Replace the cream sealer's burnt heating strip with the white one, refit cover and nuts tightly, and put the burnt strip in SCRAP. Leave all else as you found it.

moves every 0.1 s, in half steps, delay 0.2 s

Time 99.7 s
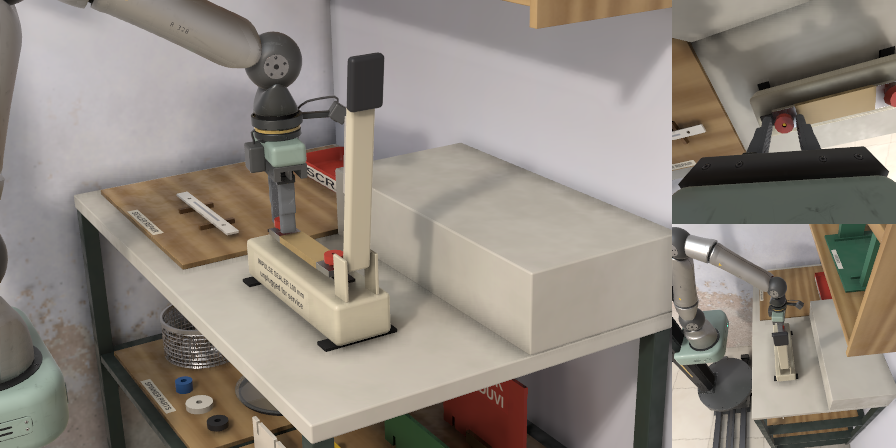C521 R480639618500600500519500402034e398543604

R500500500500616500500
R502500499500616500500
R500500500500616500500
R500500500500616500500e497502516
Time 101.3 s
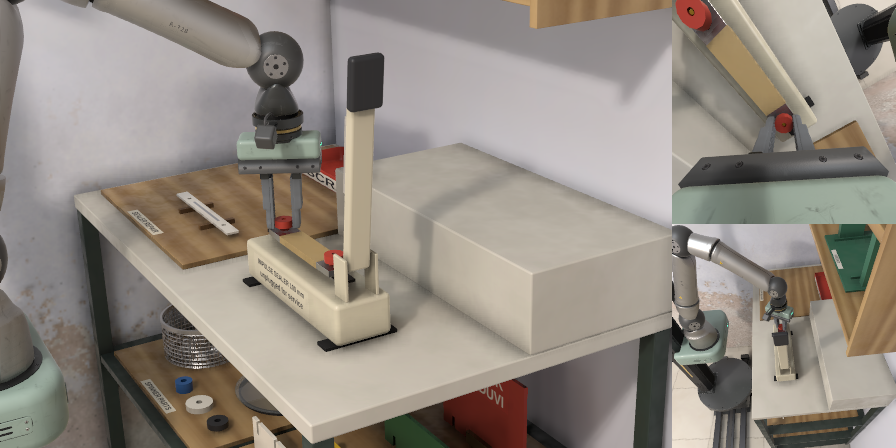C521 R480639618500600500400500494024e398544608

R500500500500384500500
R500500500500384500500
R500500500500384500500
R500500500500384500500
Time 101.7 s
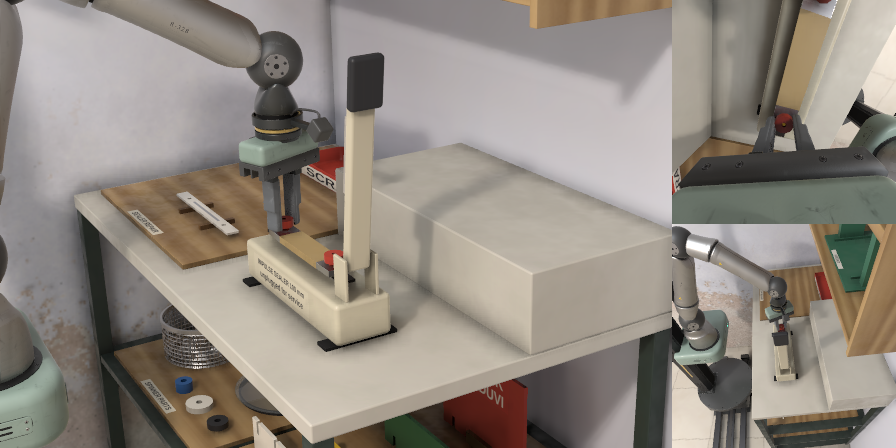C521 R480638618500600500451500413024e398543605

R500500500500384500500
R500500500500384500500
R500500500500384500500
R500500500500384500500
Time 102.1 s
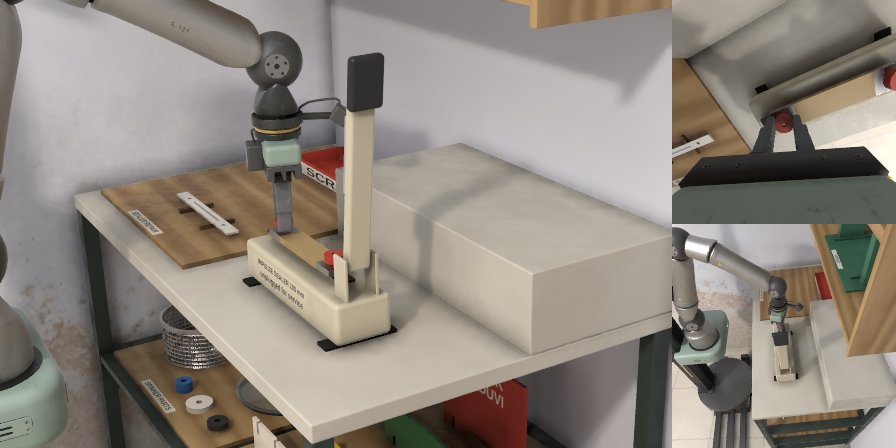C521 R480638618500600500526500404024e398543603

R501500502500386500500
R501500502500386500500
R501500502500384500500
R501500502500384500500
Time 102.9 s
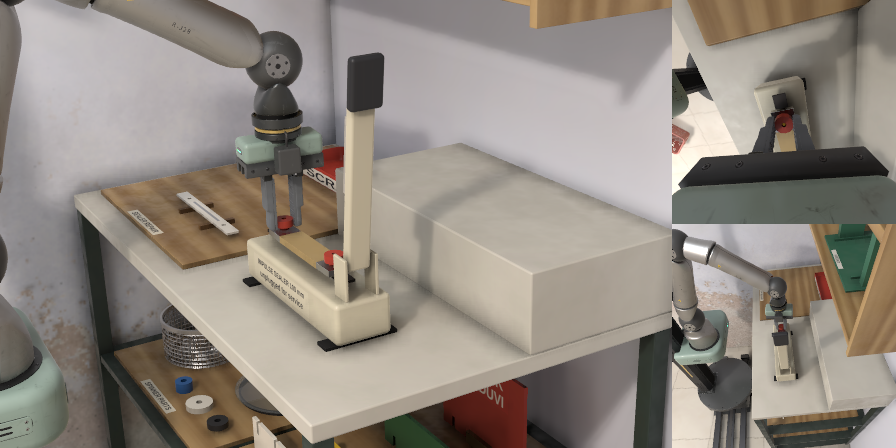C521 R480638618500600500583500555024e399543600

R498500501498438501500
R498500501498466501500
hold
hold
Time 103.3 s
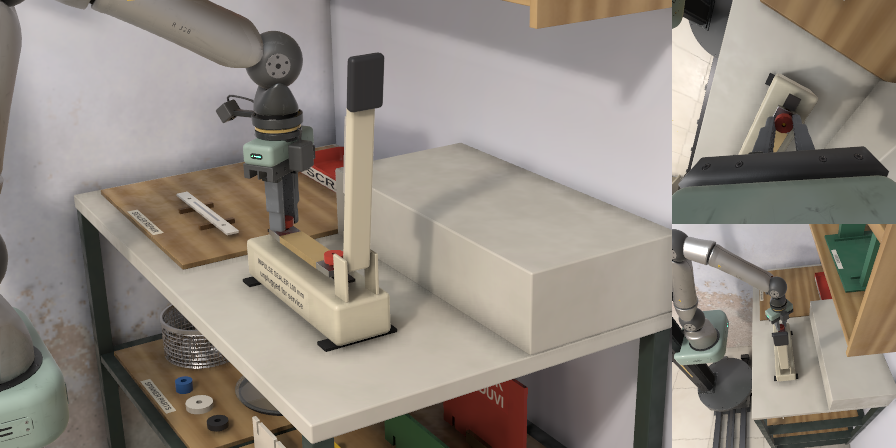C521 R480638618500600500548500588024e399543600

R498500501500524500510
R500500500500552500500
R500500500500582500500
R500502500501604502500
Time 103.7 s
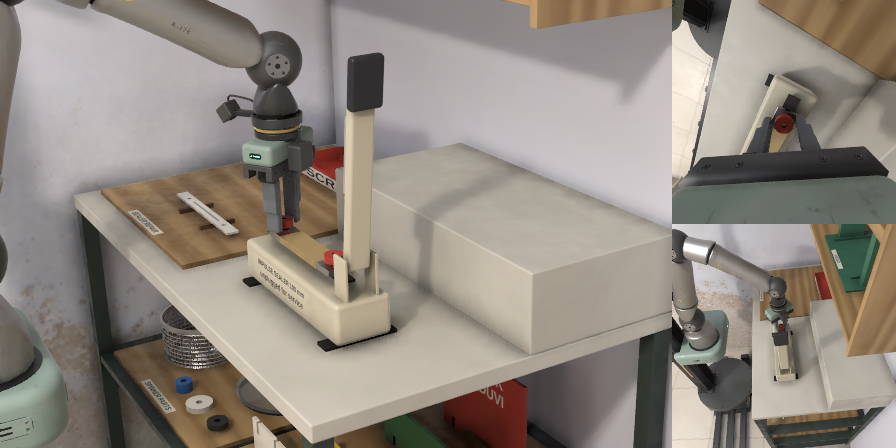C521 R480638618500600500557500582034e399543600

R500500500500614500500
R500500500498616501500
R500500500500616500500
R500500500500616500500
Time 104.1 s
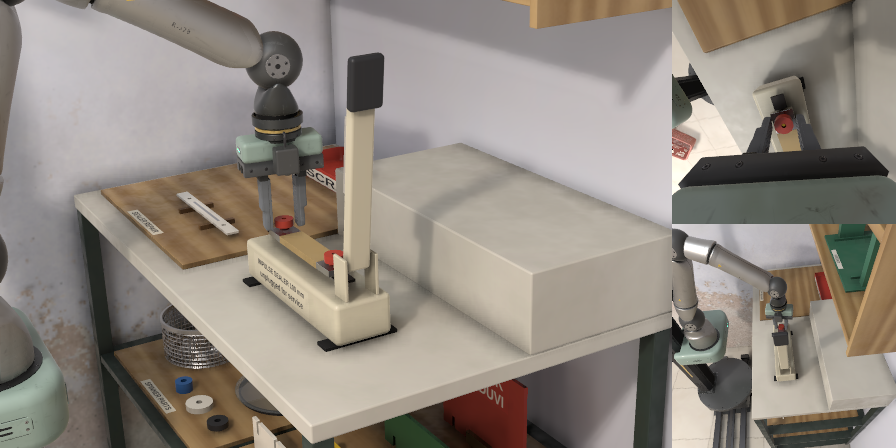C521 R480638618500600500598500517034e399543601

R500500500500616500500
R500500500500614500500
R500500500500614500500
R500500500500616500500
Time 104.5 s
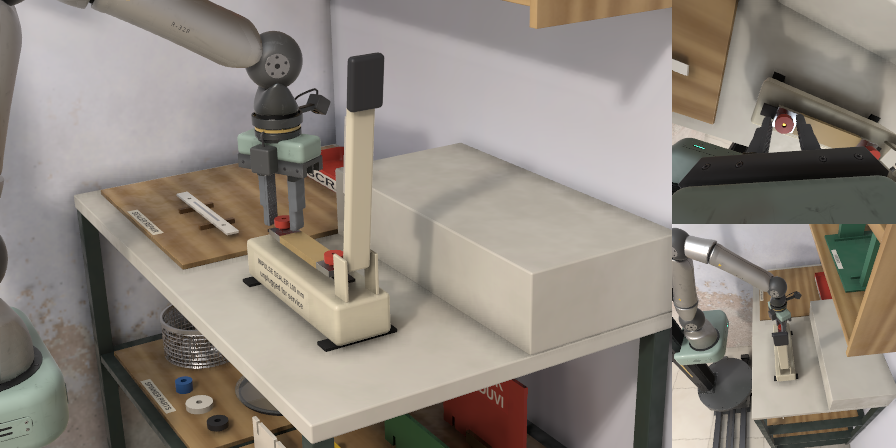C521 R480638618500600500568500427034e398543603

R500500500500616500500
R500500500500616500500
R500500500500616500500
R500500500500614500500e497502516
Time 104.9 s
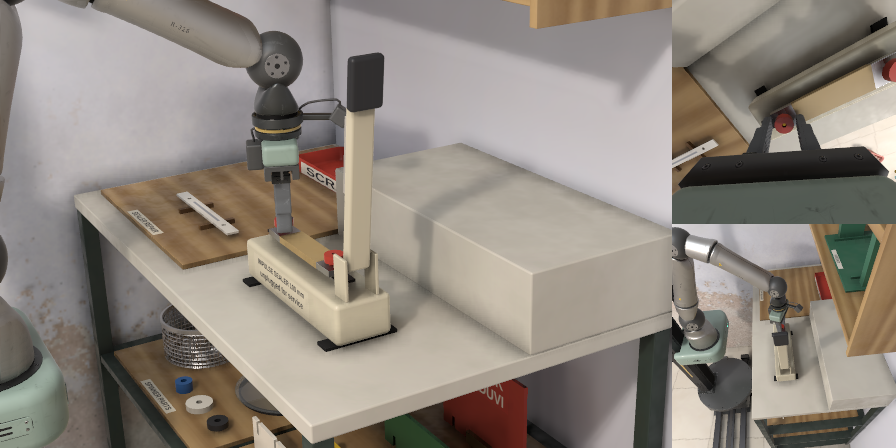C521 R480638618500600500496500400034e398543604

R500500500500614500500
R500500500500616500500
R499500498500616500500
R500500500500614500500
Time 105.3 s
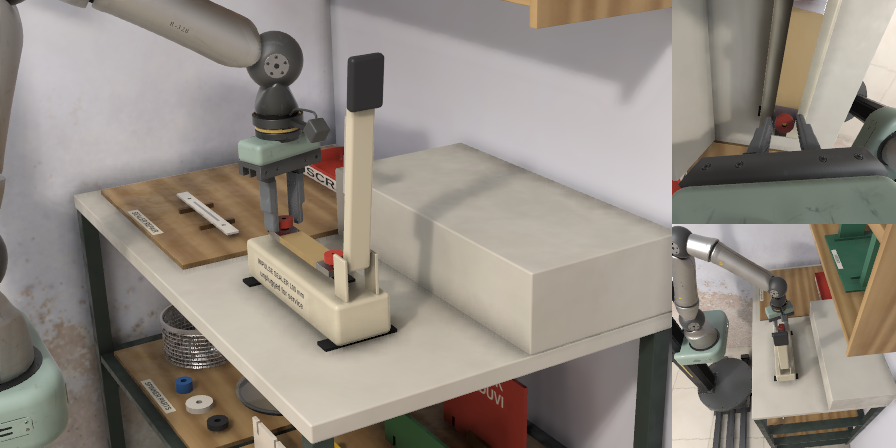C521 R480638618500600500414500449034e398544607

R500500500500616500500
R500500500500612500500
R500500500500590500500
R500500500499558498485
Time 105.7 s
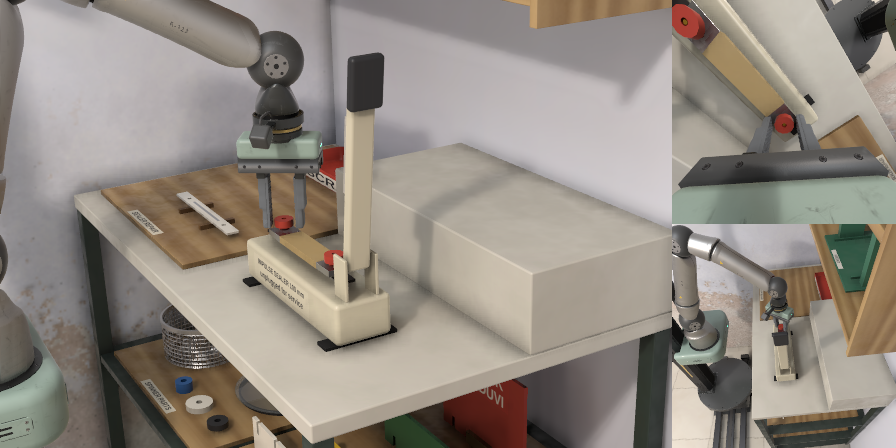C521 R480638618500600500403500524034e398544609

R500500500499508498500
R500500500500462500500
R500500500500422500500
R500500500500396500492
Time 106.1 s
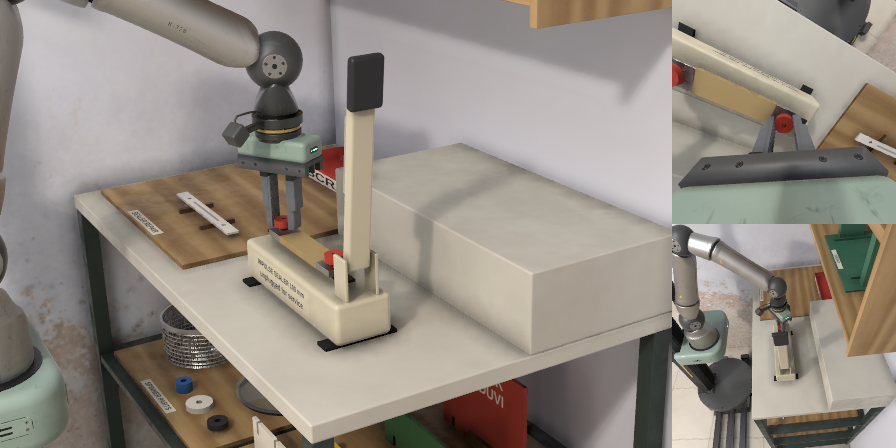C521 R480638618500600500410500544024e397544609

R500500500500388500500
R500500500500386500500
R500500500500386500500
R500500500500386500500
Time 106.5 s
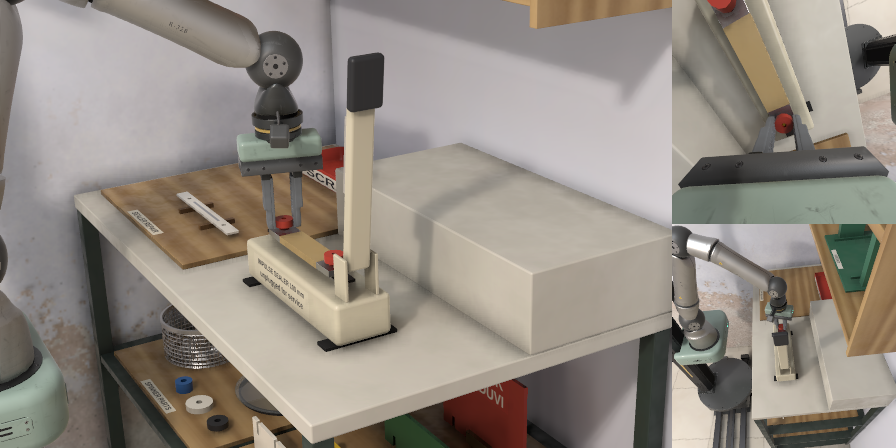C521 R480638618500600500404500473024e398544607

R500500500500384500500
R500500500500384500500
R500500500500386500500
R500500500500386500500
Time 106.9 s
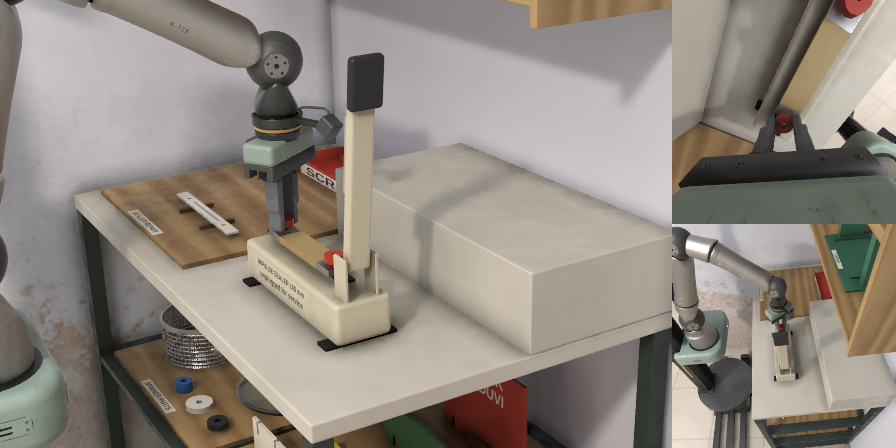C521 R480638618500600500460500408024e398543605

R500500500500386500500
R500500500500386500500
R500500500500384500500
R500500500500384500500
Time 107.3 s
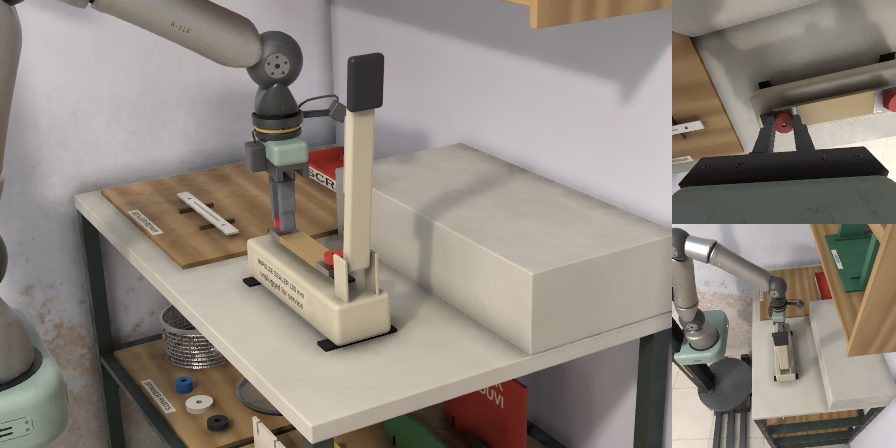C521 R480638618500600500554500416024e398543603

R500500500500386500500
R500500500500386500500
R500500500500384500500
R500500500500384500500
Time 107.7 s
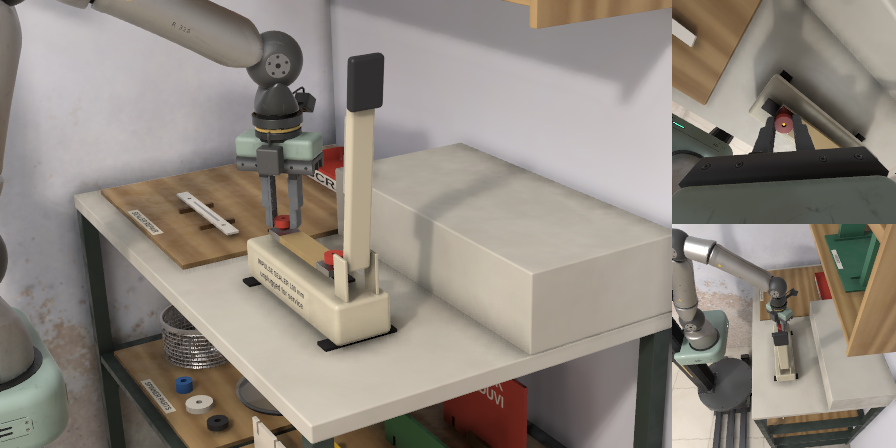C521 R480638618500600500599500489024e399543601

R500500500500386500500
R500500500500390500500
R500500500500412500500
R500500500500438500500
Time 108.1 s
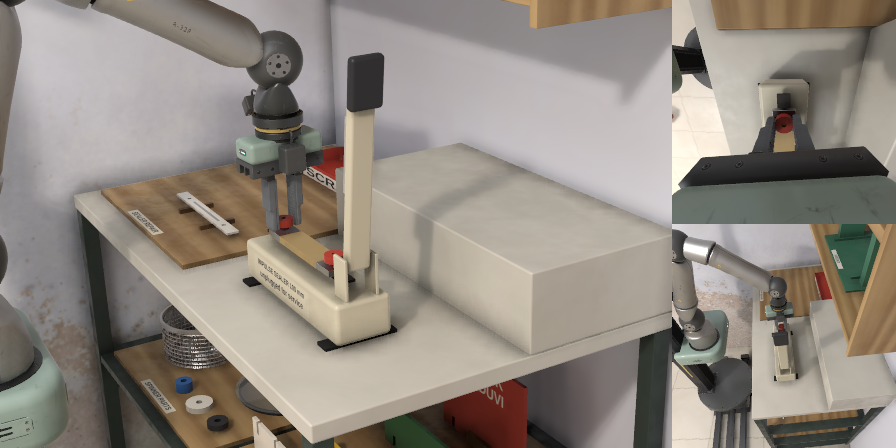C521 R480638618500600500579500561024e399543600

R500500500500466500500
hold
hold
R500500500500524500510
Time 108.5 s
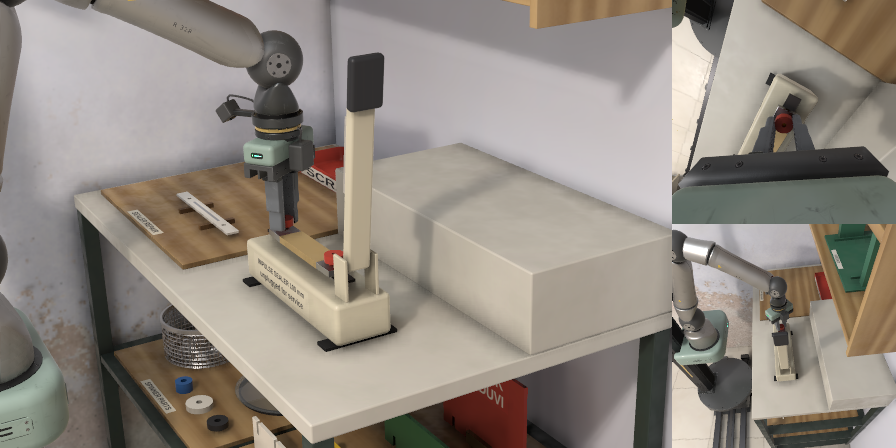C521 R480638618500600500549500587024e399543599

R498500501500552500500e497500509
R498500501500580500500
R501500502500602500500
R502500499500612500500
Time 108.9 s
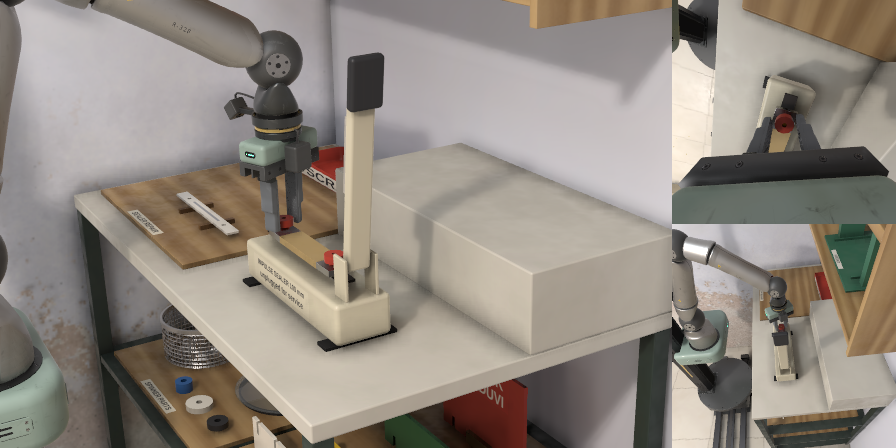C521 R480638618500600500571500571034e399543600

R500500500500614500500
R499500498500616500500
R500500500500616500500
R500500500500614500500
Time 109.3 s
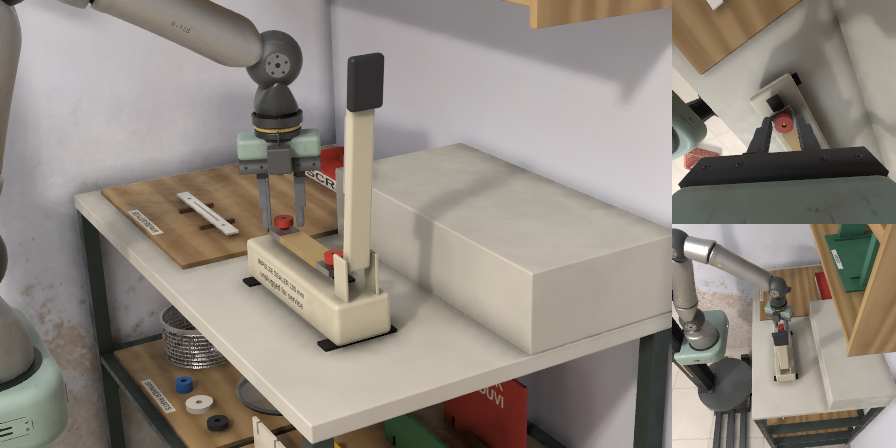C521 R480638618500600500598500482034e398543602

R500500500500614500500
R500500500500614500500
R500500500500614500500
R500500500500616500500
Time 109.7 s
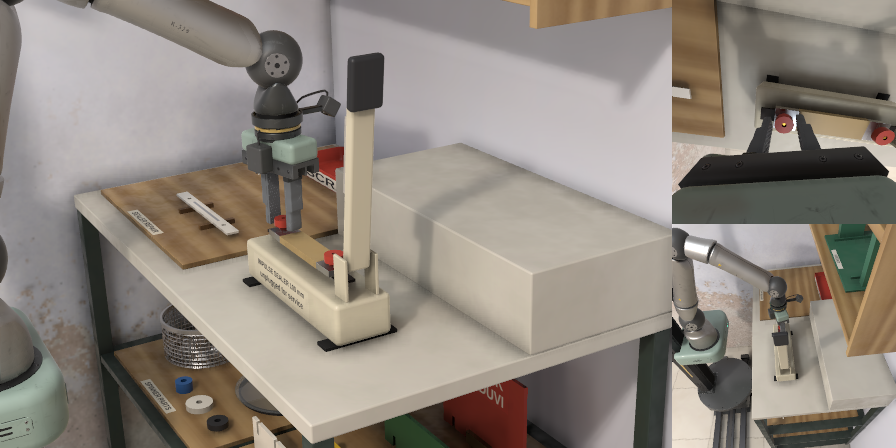C521 R480638618500600500548500412034e398543603

R500500500500616500500
R500500500500614500500
R500500500500614500500e499502515
R500500500500614500500
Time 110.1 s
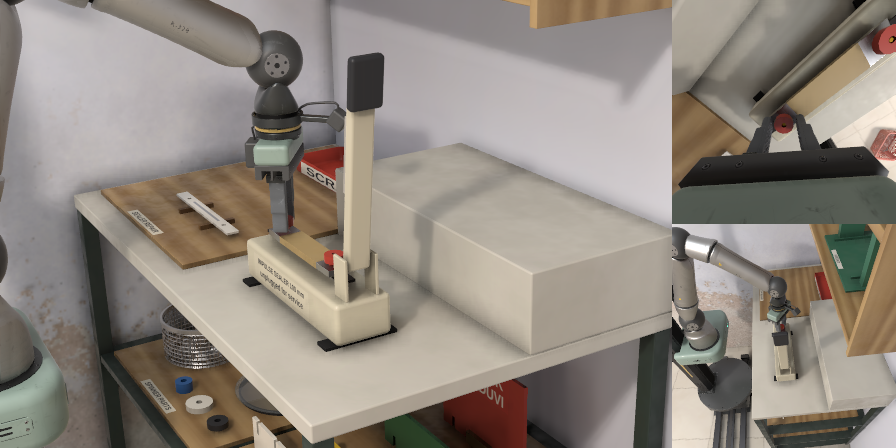C521 R480638618500600500463500407034e398543604

R499500503500614500500
R500500500500616500500
R500500500500614500500
R500500500500614500500
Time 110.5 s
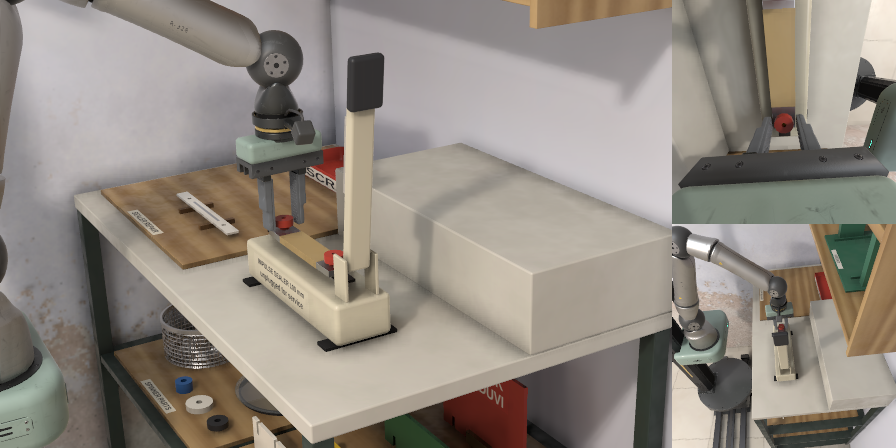C521 R480638618500600500405500470034e398544607

R500500500500610500500
R500500500500588500500
R500500500499558498485
R500500500499510498500
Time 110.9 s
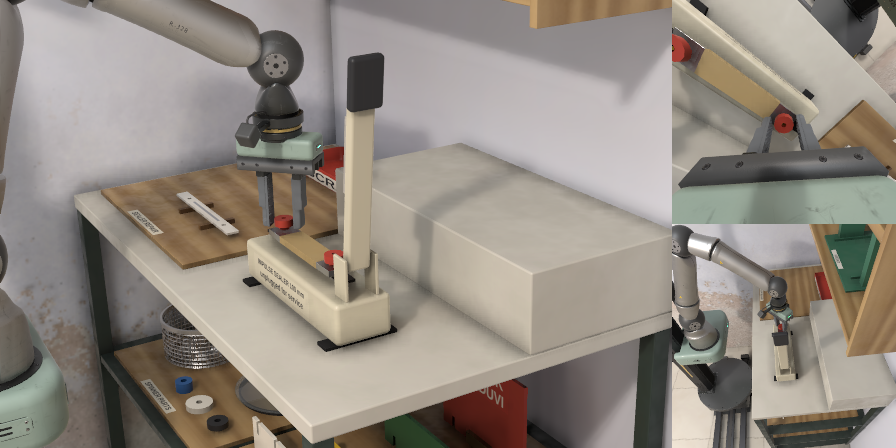C521 R480638618500600500412500547034e397544609

R500500500500462500500
R500500500500424500500
R500500500500398500492
R500500500500388500500
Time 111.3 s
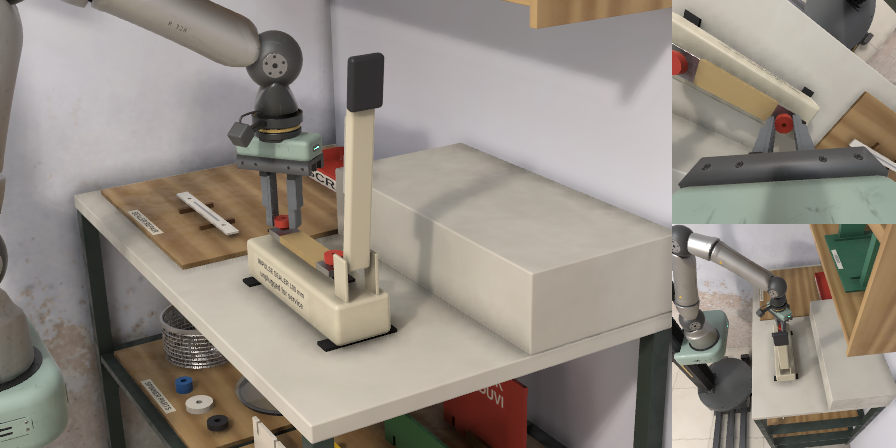C521 R480638618500600500404500528024e397544608

R500500500500388500500
R500500500500388500500
R500500500500386500500
R500500500500386500500
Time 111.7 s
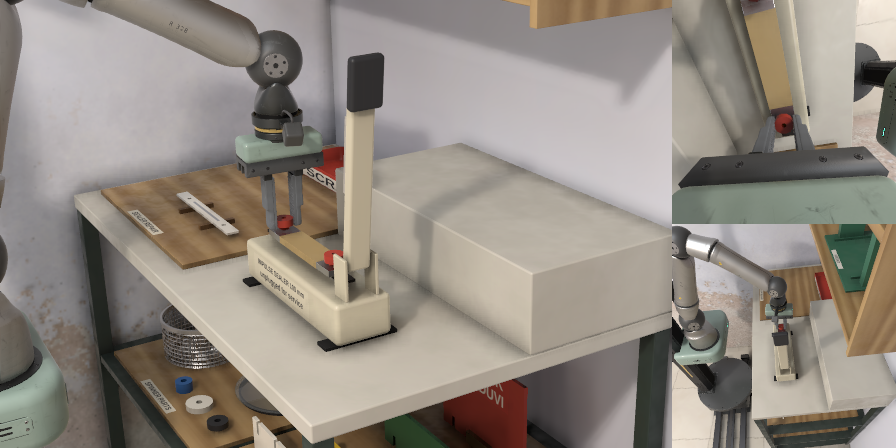C521 R480638618500600500416500445024e398543606

R500500500500388500500
R500500500500388500500
R500500500500386500500
R500500500500386500500
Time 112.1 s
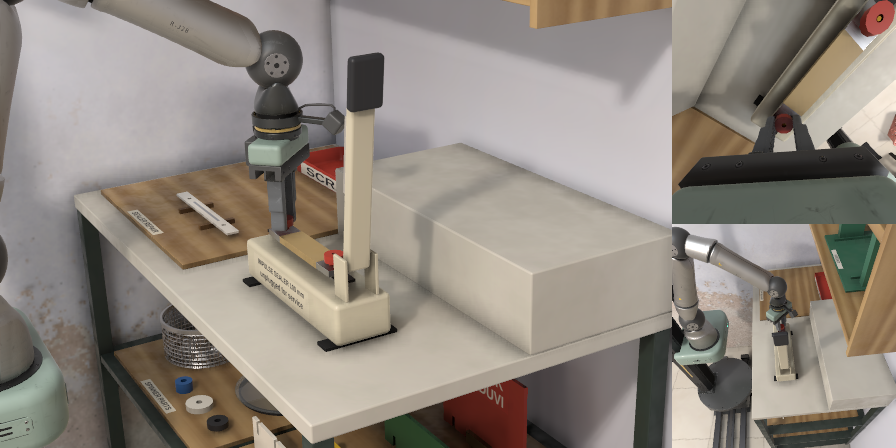C521 R480638618500600500488500401024e398543604

R500500500500388500500
R500500500500388500500
R500500500500388500500
R500500500500388500500
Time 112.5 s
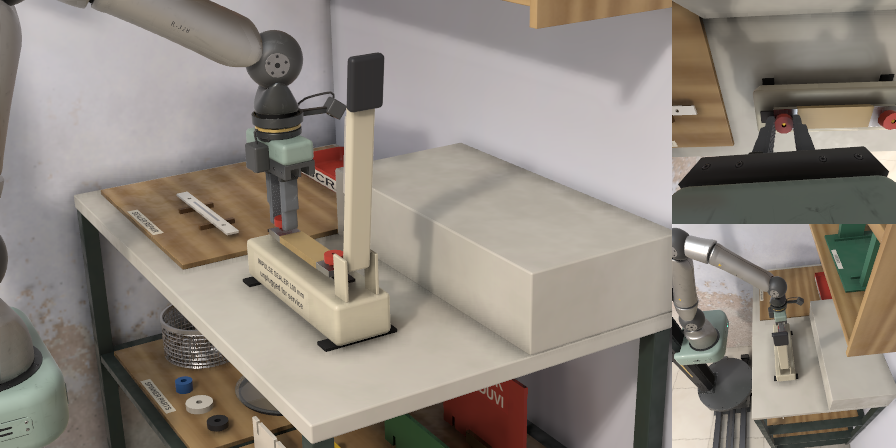C521 R480638618500600500568500427024e398543602

R500500500500386500500
R500500500500386500500
R500500500500388500500
R500500500500388500500
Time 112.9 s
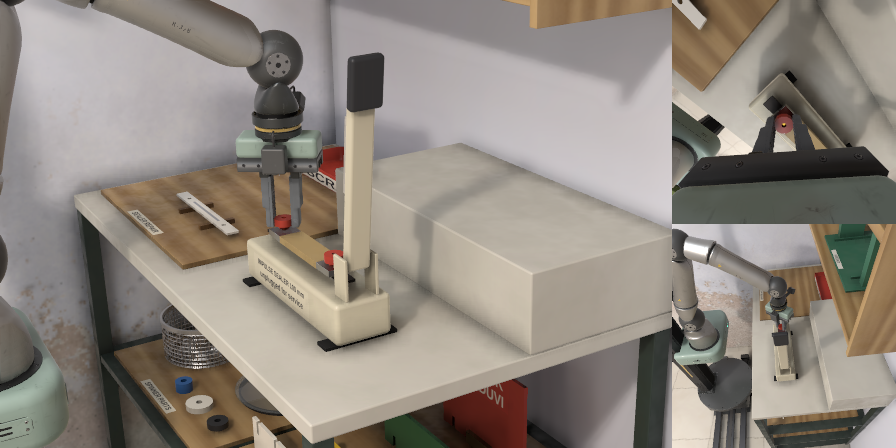C521 R480638618500600500600500505024e399543601

R500500500500390500500
R500500500500412500500
R500500500500438500500
R500500500500468500500
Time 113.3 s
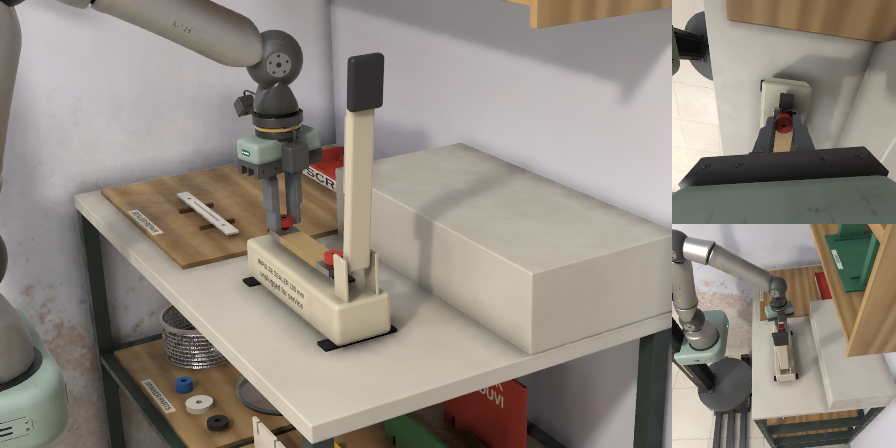C521 R480638618500600500567500574024e399543600

R500500500500490500500
hold
hold
R500500500500524500510e499500509
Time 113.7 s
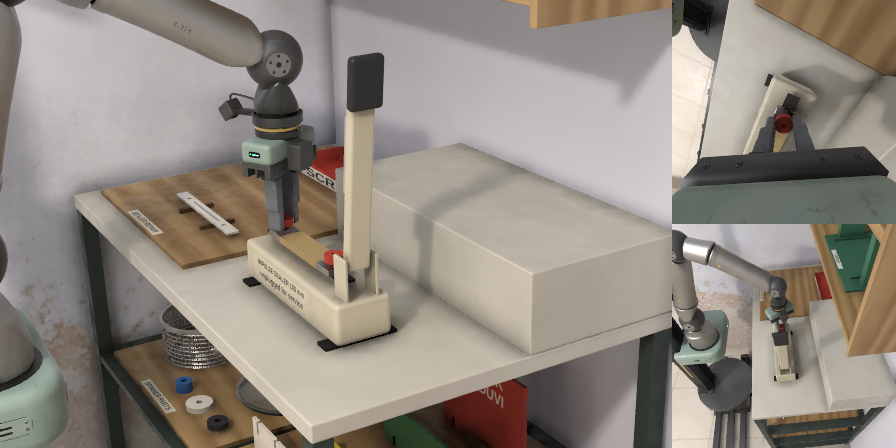C521 R480638618500600500555500583024e399543599

R500500500500550500500
R498500501500578500500
R500500500500602500500
R500500500500612500500
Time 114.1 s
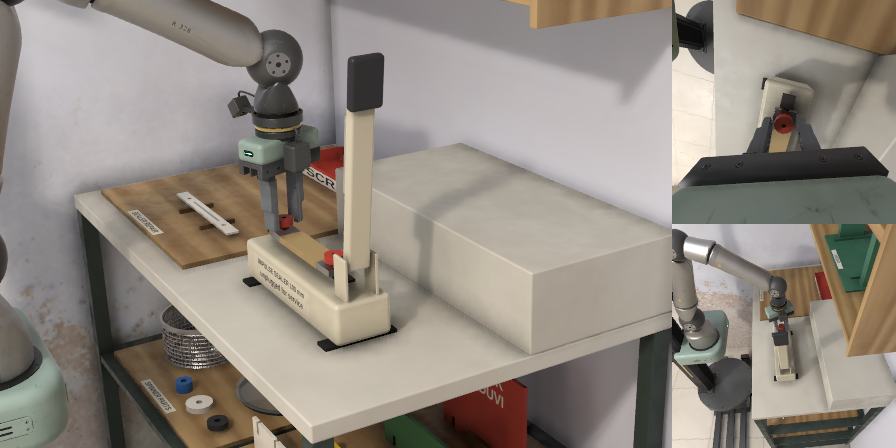C521 R480638618500600500581500558034e399543601

R500500500500612500500
R500500500500612500500
R501500502500612500500
R500500500500614500500
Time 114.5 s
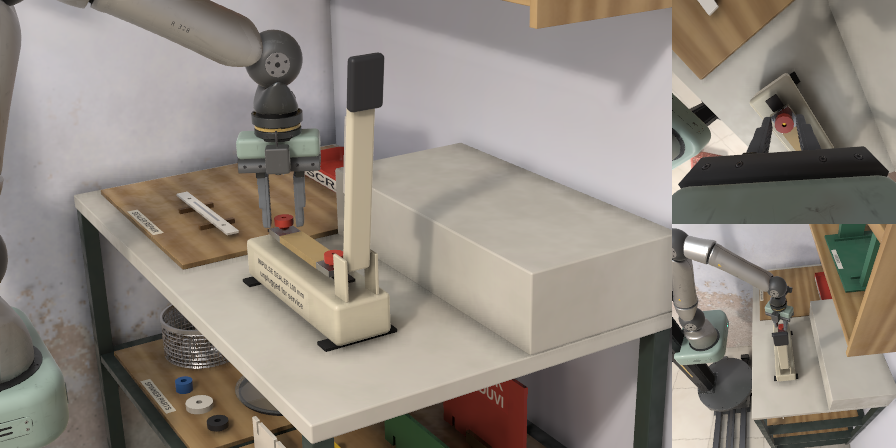C521 R480638618500600500599500487034e398543601

R500500500500614500500
R500500500500612500500
R500500500500612500500
R500500500500614500500
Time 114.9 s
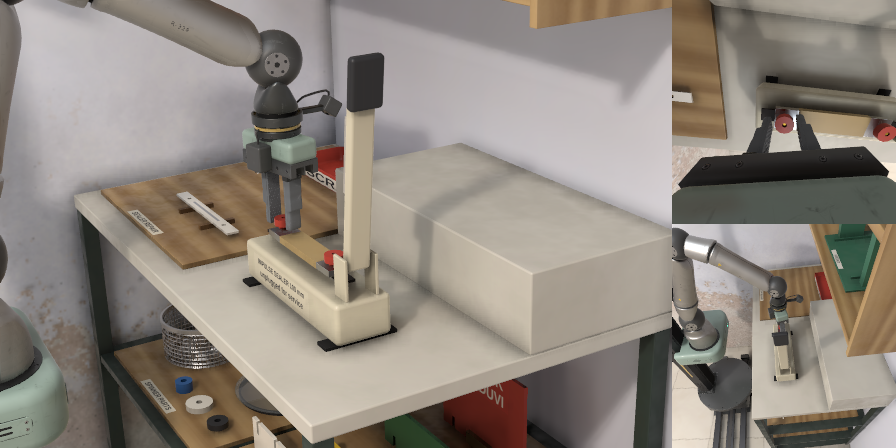C521 R480638618500600500554500416034e398543603

R500500500500614500500
R500500500500612500500
R500500500500612500500e498502513
R500500500500612500500
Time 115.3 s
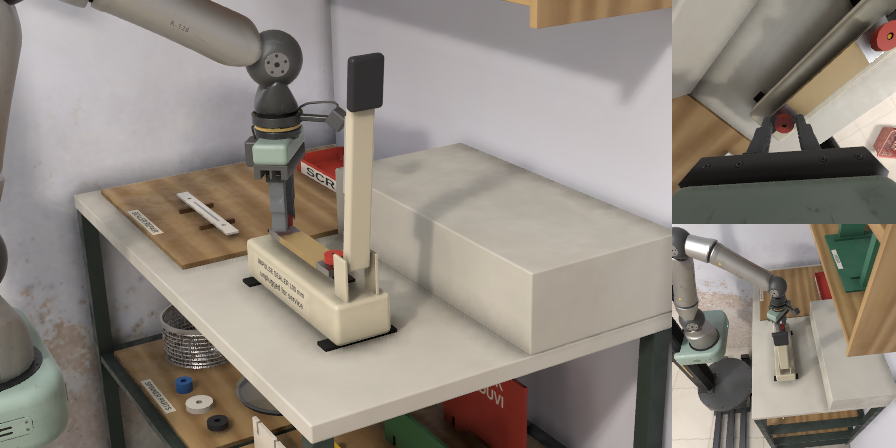C521 R480638618500600500470500404034e398543604

R500500500500612500500
R500500500500614500500
R500500500500614500500
R500500500500612500500
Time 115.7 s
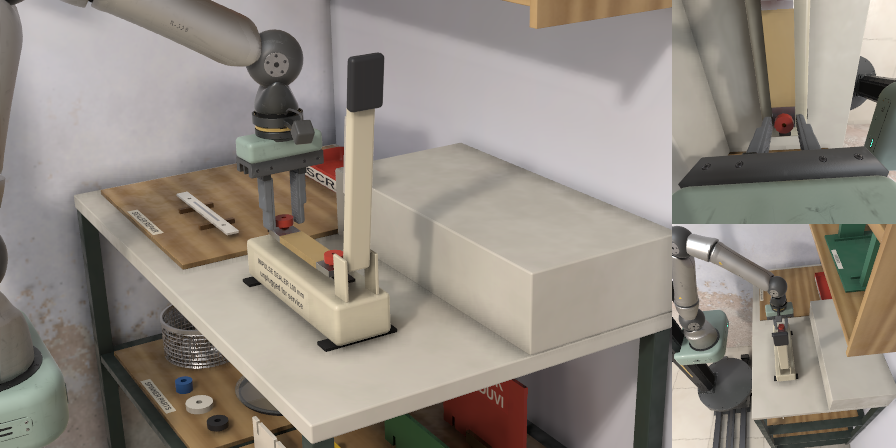C521 R480638618500600500404500471034e398544607

R500500500500608500500
R500500500500588500500
R500500500500558500485
R500500500499508498500
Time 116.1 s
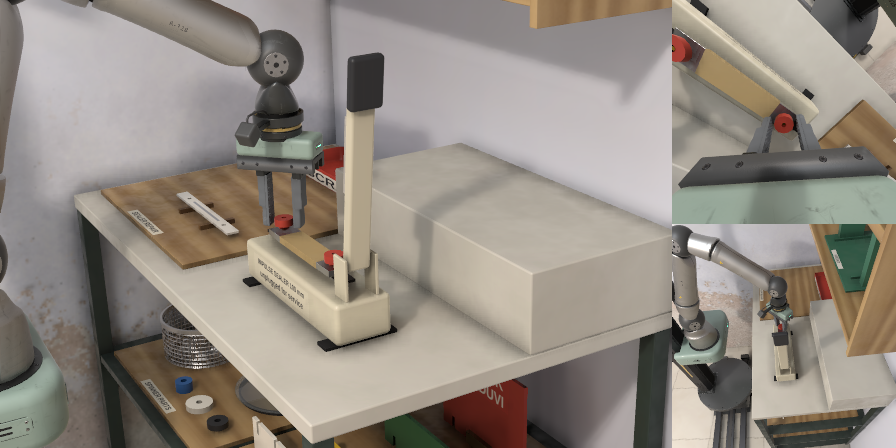C521 R480638618500600500409500541034e397544609

R500500500500462500500
R500500500500426500500
R500500500500400500492
R500500500500392500500
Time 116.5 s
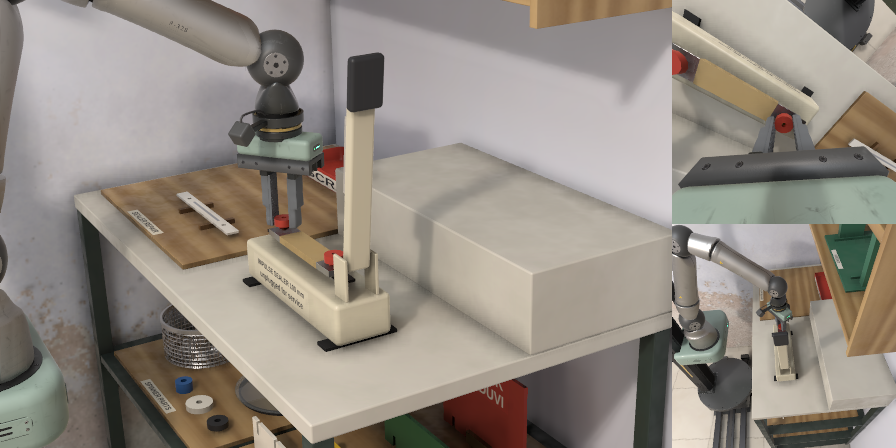C521 R480638618500600500407500537024e397544609

R500500500500390500500
R500500500500390500500
R500500500500390500500
R500500500500390500500
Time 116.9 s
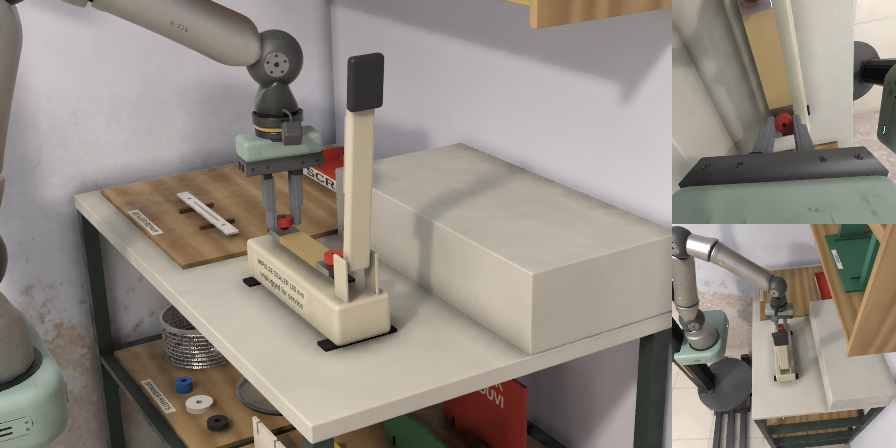C521 R480638618500600500410500456024e398543606

R500500500500390500500
R500500500500390500500
R500500500500390500500
R500500500500390500500
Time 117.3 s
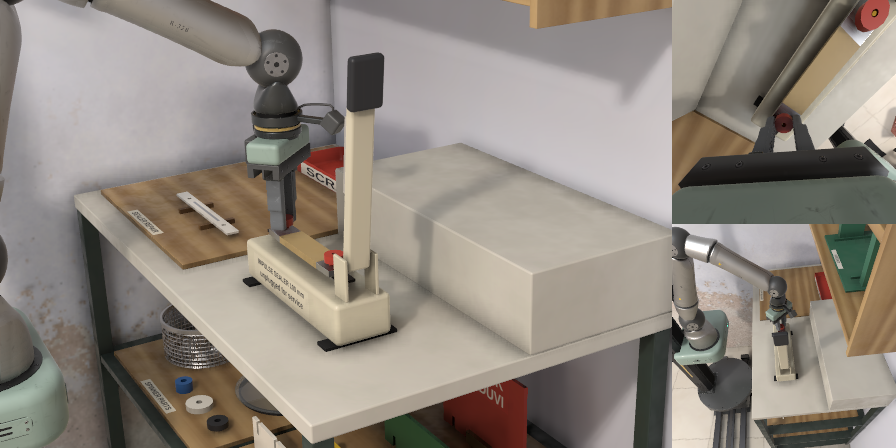C521 R480638618500600500473500404024e398543604

R501500502500390500500
R501500502500390500500
R501500502500390500500
R501500502500390500500
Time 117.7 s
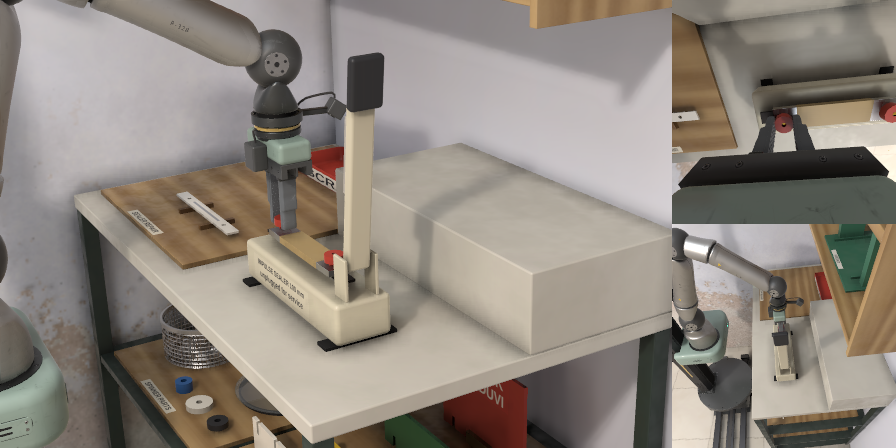C521 R480638618500600500554500416024e398543602

R501500502500390500500
R501500502500390500500
R501500502501390502500e501500504
R501500502500390500500
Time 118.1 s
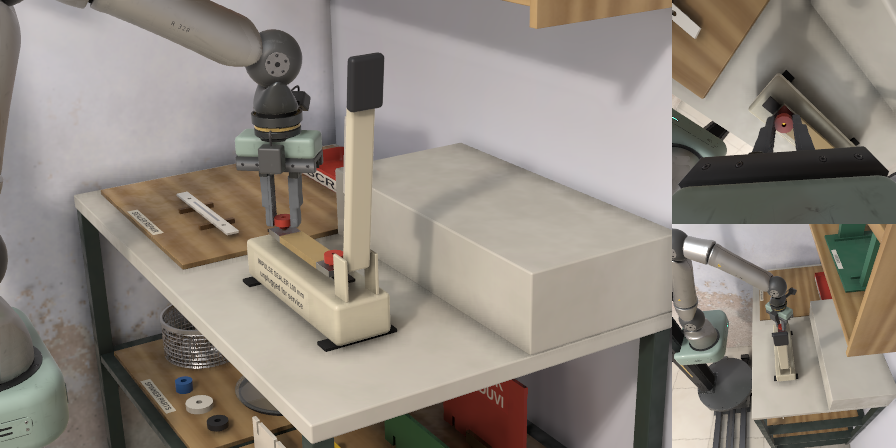C521 R480638618500600500599500485024e398543601

R499500503500394500500
R499500503500414500500
R499500503500438500500
R499500503500466500500
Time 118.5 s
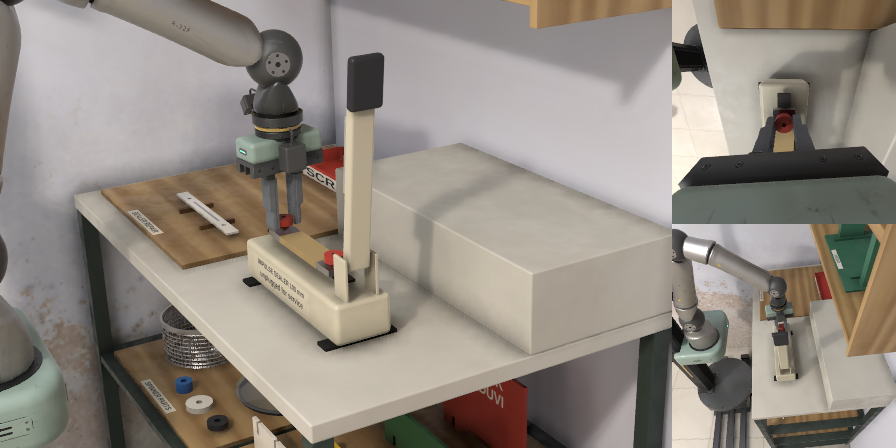C521 R480638618500600500579500561024e399543601

hold
hold
R499500503501524502510
R499500503503552503500
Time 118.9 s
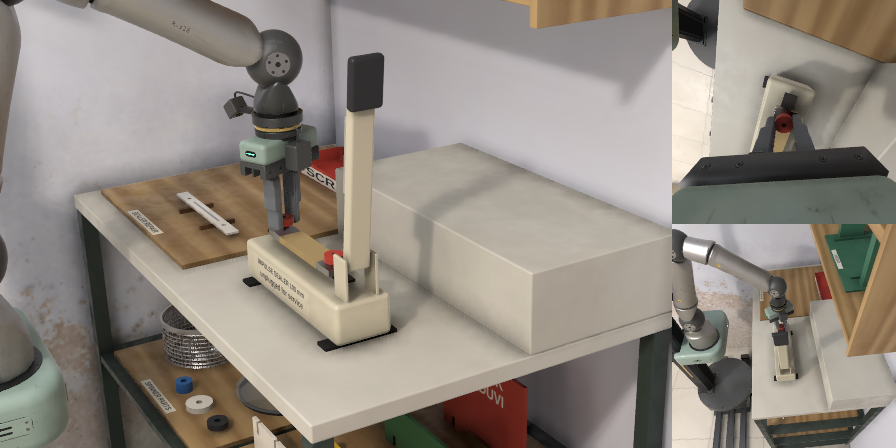C521 R480638618500600500564500577024e399543600

R500500500506580504500
R499500498508600506500
R500500500509608503500
R500500500509610501500
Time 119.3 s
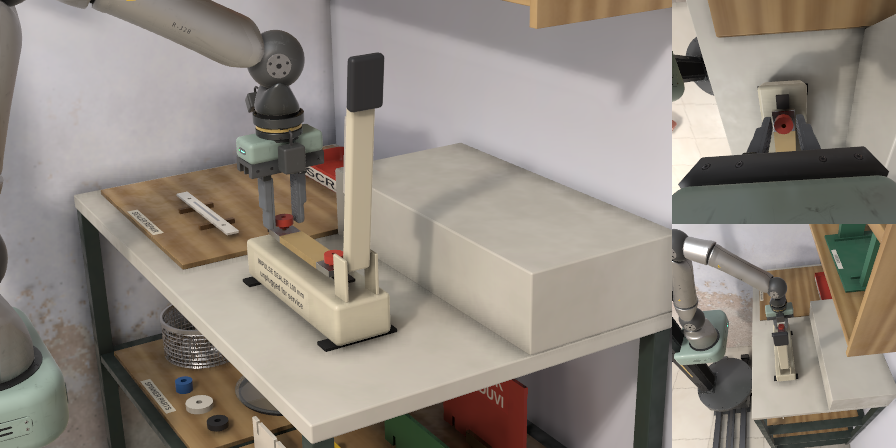C521 R480638618499600505595500530034e399543600

R500500500510610499500
R500500500509610497500
R500500500509608495500
R502500499506608494500
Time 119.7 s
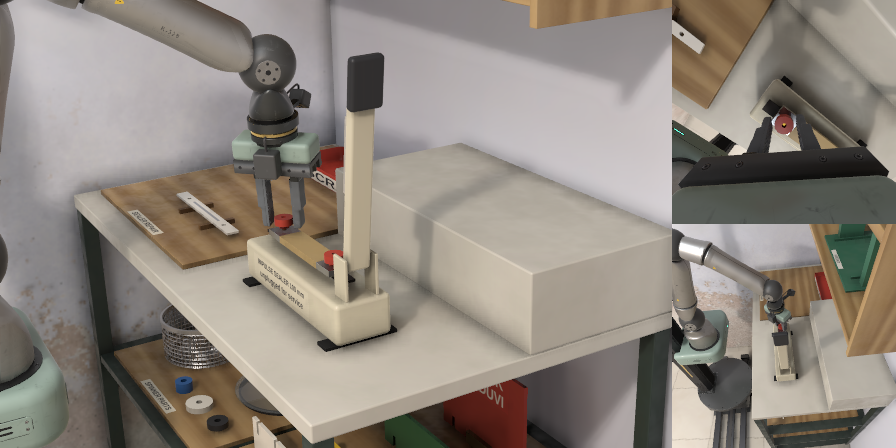C521 R480638618507599511585500448034e395542599

R502498499506606492500
R500498500503602491500
R499500498501598491500
R502500499501596491500
